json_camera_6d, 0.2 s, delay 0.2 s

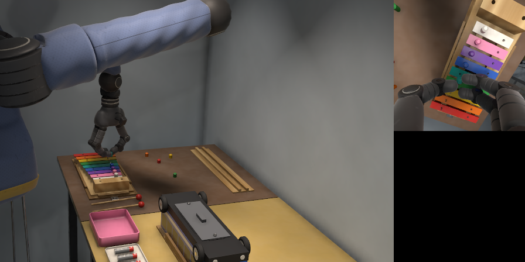R -306 81 1816, -6 95 30, -75 16 -64, 3, tips 0 -14 158, 15 13 160, -15 9 158. Base. Camera 719, 6 -95 -31
{"arm": {"position": [-0.306, 0.081, 1.816], "rotation": [0.658, 0.264, -0.705, -0.751, 0.156, -0.642], "gripper": 0.003, "thumb": [0.000, -0.014, 0.158], "index": [0.015, 0.013, 0.160], "middle": [-0.015, 0.009, 0.158]}, "base": [0.000, 0.000, 0.000]}

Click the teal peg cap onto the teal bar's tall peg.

{"arm": {"position": [-0.308, 0.101, 1.821], "rotation": [0.658, 0.265, -0.705, -0.750, 0.156, -0.642], "gripper": 0.000, "thumb": [0.000, -0.012, 0.158], "index": [0.015, 0.010, 0.159], "middle": [-0.015, 0.009, 0.159]}, "base": [0.000, 0.000, 0.000]}
